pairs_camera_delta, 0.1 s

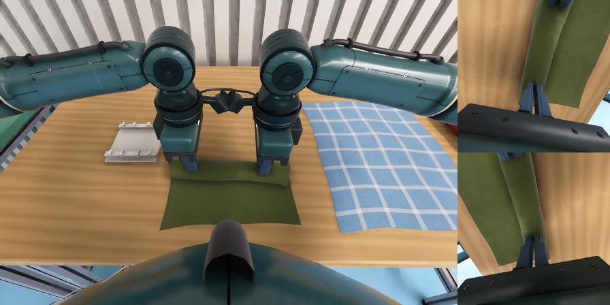R 67 26 430, -1 65 76, 4 -76 65, 6. L -72 21 434, 0 66 75, -3 75 -66, 6. Base. Head 0 49. Camera 371, 0 -66 -75

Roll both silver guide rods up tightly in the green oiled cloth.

R: position x=-1 y=+21 z=-13 rotation rx=-0.4 ry=+0.2 rz=-0.1 grip=+2 | L: position x=-1 y=+19 z=-14 rotation rx=-0.3 ry=+0.0 rz=+0.0 grip=+2
